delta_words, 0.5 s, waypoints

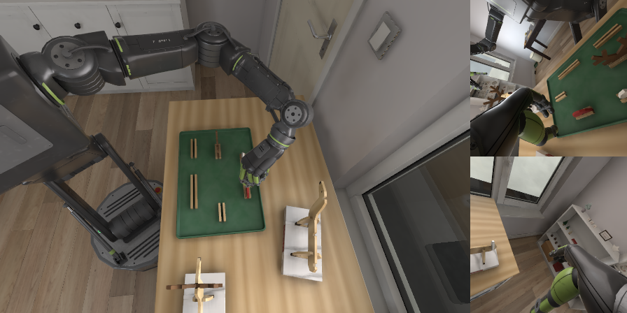R -238 401 -228, 0 100 0, 65 0 -76, 96, tips 15 -12 123, 21 106 124, 4 106 125, -13 107 122, -28 104 102. L 78 584 247, 12 94 -32, 94 0 35, 22, tips 15 -29 124, 23 -65 125, 6 -65 125, -10 -40 66, -21 -39 59. Base. Camera 720, 3 88 48, 100 -3 0

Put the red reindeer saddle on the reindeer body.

R right 0 tipaway 0 L left 17 down 51 away 19 cw 16 open 1t500500500i500500500m500500500r500500500l500500500 B500500500
